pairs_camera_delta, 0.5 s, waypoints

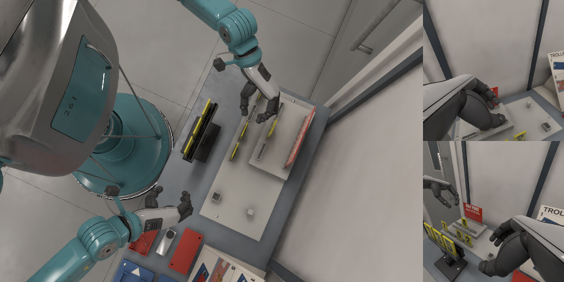R -95 126 1040, 14 -43 89, 97 25 -3, 45, tips 15 17 125, 21 77 125, 4 76 125. L 102 -65 1071, -23 68 69, -92 -39 8, 23, tips 15 -28 125, 21 -66 126, 4 -65 125. Base. Camera 2100, 1 -16 -99

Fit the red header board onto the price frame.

R: position x=+0 y=+0 z=+0 rotation rx=+0.1 ry=+0.0 rz=+0.0 thumb thumb_x=+0 thumb_y=+0 thumb_z=+0 | L: position x=+123 y=+34 z=+15 rotation rx=-0.5 ry=+0.8 rz=+0.5 grip=+1 thumb thumb_x=-1 thumb_y=+0 thumb_z=+0 index index_x=+0 index_y=+0 index_z=+0 middle middle_x=+0 middle_y=-1 middle_z=+0 | base forward=+0 left=+0 turn_left=+0.0
